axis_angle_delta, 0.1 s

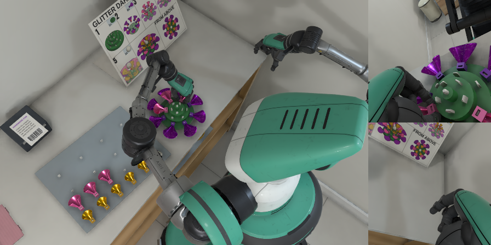R 387 -331 1032, -1 -1 -100, 100 -1 -1, 52, tips 15 1 125, 15 92 126, 6 43 74, -10 40 66, -22 39 59. L 497 -52 846, 1 -3 -100, 85 53 -1, 2, tips 16 -35 124, 16 -59 125, 7 -45 63, -10 -43 56, -22 -42 51. Camera 27 384 1938, 31 -32 -89, -59 -80 8

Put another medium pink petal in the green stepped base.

right position: 0.0 0.0 0.0; thumb: 0.1 0.0 -0.1; index: 0.0 0.0 0.0; middle: 0.0 0.0 0.0; ring: 0.0 0.0 0.1; little: 0.0 0.0 0.0
left position: 0.0 0.0 -0.1; rotation: -0.76 0.62 -0.20 0.1; gripper: 0.3; thumb: 0.0 0.2 0.0; index: 0.0 -0.1 0.0; middle: 0.0 0.0 0.0; ring: 0.0 0.1 0.0; little: 0.1 0.0 0.0
